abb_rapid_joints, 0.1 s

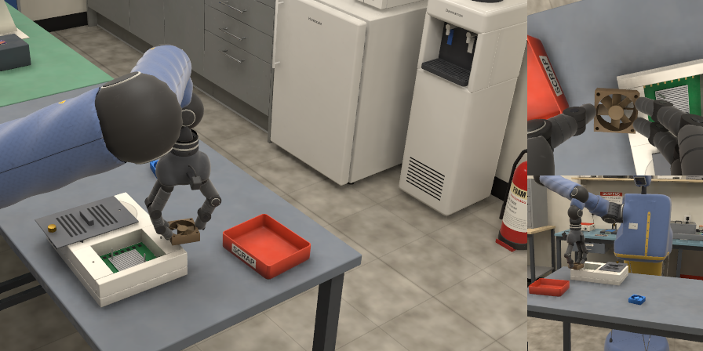R joints 124 40 -123 109 -73 21 -8, 734 -261 108, -1 0 -100, -95 30 2, 51, tips 0 -37 177, 15 36 178, -15 36 178. Torso joints 628. Camera 14 -1387 1020, 55 66 -51, 79 -62 5
MoveAbsJ [123.9,40.3,-122.5,108.7,-73.4,21.4,-8.1], vmax, fine, tool0;
g_MoveTo 51.2;
Set_thumb [0.0,-37.4,176.6];
Set_index [15.2,36.3,178.0];
Set_middle [-15.2,36.2,178.0];
Set_torso [627.9];

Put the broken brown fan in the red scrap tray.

MoveAbsJ [122.1,38.5,-123.2,101.1,-74.0,21.4,-6.5], vmax, fine, tool0;
g_MoveTo 36.3;
Set_thumb [0.0,-27.6,175.0];
Set_index [15.2,28.5,176.8];
Set_middle [-15.2,28.5,177.1];
